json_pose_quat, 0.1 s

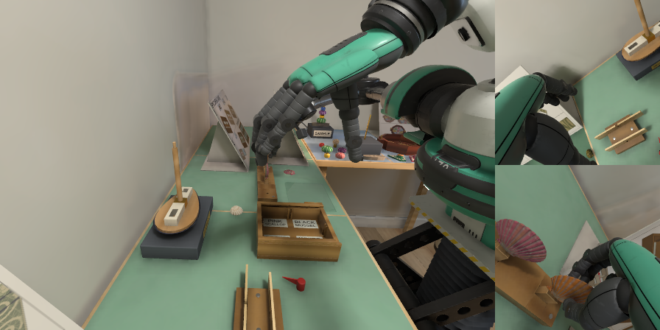R 457 -373 90, 1 -38 -93, 100 4 -1, 19, tips 15 31 123, 23 66 125, 6 64 125, -10 40 65, -21 39 59. L 439 150 303, 0 0 -100, -100 0 0, 96, tips 15 12 123, 21 -106 124, 4 -106 125, -13 -107 122, -28 -104 102. Camera 510 427 406, 2 -91 -41, -100 -3 3
{"right": {"position": [0.457, -0.373, 0.090], "rotation": [0.135, 0.679, 0.709, -0.136], "gripper": 0.019, "thumb": [0.015, 0.031, 0.123], "index": [0.023, 0.066, 0.125], "middle": [0.006, 0.064, 0.125], "ring": [-0.010, 0.040, 0.065], "little": [-0.021, 0.039, 0.059]}, "left": {"position": [0.439, 0.150, 0.303], "rotation": [0.000, 0.707, -0.707, 0.000], "gripper": 0.096, "thumb": [0.015, 0.012, 0.123], "index": [0.021, -0.106, 0.124], "middle": [0.004, -0.106, 0.125], "ring": [-0.013, -0.107, 0.122], "little": [-0.028, -0.104, 0.102]}}

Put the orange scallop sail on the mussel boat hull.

{"right": {"gripper": 0.021, "thumb": [0.015, 0.030, 0.124], "index": [0.023, 0.065, 0.125], "middle": [0.006, 0.063, 0.126], "ring": [-0.010, 0.040, 0.066]}}
